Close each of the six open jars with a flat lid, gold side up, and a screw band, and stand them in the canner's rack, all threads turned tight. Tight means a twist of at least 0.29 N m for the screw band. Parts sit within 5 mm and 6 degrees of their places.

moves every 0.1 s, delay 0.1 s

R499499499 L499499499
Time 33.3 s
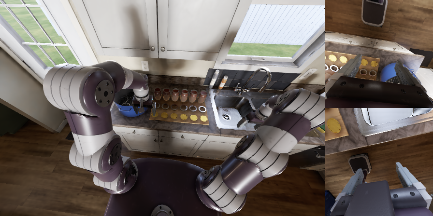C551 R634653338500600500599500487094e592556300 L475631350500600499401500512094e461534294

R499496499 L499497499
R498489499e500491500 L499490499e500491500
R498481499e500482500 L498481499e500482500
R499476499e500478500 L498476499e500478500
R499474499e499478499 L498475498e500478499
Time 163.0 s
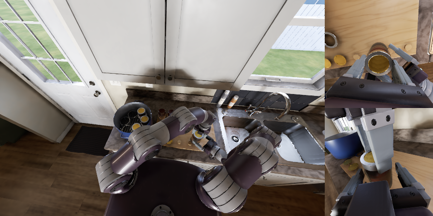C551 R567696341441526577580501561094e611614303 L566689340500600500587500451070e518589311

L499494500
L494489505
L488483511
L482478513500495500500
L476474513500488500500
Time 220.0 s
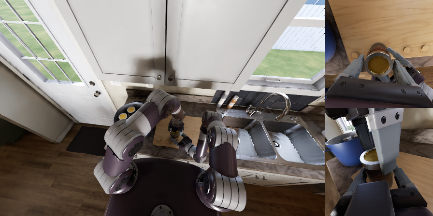C551 R524696347440526576579500562075e565621332 L523689346500600500591500460080e498573318

L498499499500479500500
L498499499500466500500
L499499499500456500500
L499499499500452500500
L499499498500451500500
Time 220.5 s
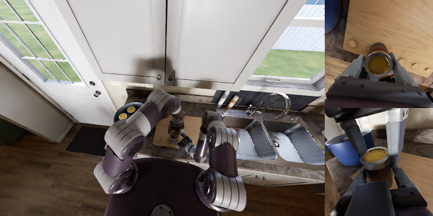C551 R524696347440526576579500562075e565621332 L523689346500600500599500515080e498573318

L499499498500451499500
L499498499500451499500
L499498499500451500500
L499499499500450500500
L499499498500451500500
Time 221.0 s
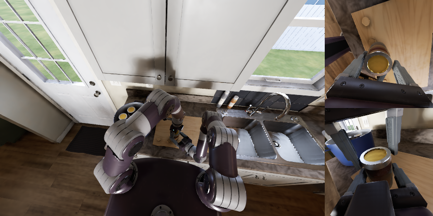C551 R524696347440526576579500562075e565621332 L523688346500600500546500589080e498572318

L499499498500451500500
L499499499500451500500
L499499499500450499500
L499499499500455499500
L499499499500463500500
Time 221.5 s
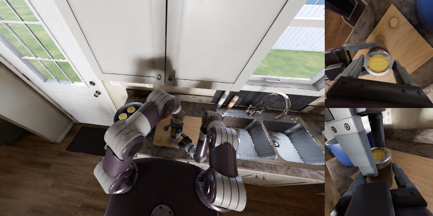C551 R524696347440526576579500562075e565621332 L523689346500600500456500590080e498572318

L499498499500475500496
L499499498500489500500
L499499498500498500474
hold
hold
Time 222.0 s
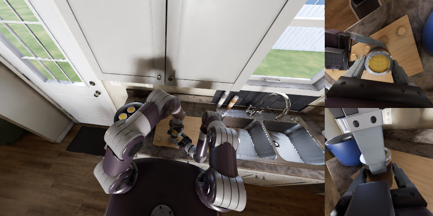C551 R524696347440526576579500562075e565621332 L523688346500600500431500573070e498572318

hold
L499499499500508500500
L499499499500521500500
L499499499500534500500
L499499499500544500500
L498499499501550500500
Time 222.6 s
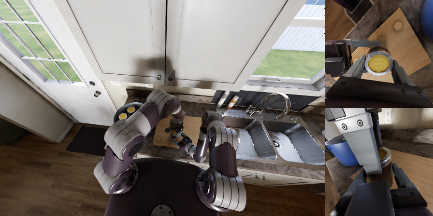C551 R524696347441526576579500561075e564621332 L523688346500600499456500590070e498572318

L498499499501552500500
L499499499501551501500
L499499499501552501500
L499499500501552501500
L499500500501552501500
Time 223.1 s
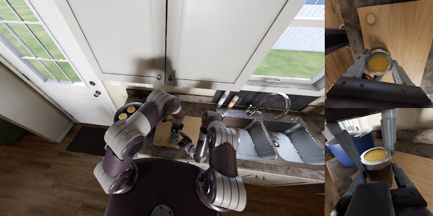C551 R524696347440525576579500561075e565621332 L523689346500600499549500587070e498572318

L499499500501549500500
L498499500501544500500
R499498498 L498499500501537500500
L499499500501529500500
L499499499501524501500
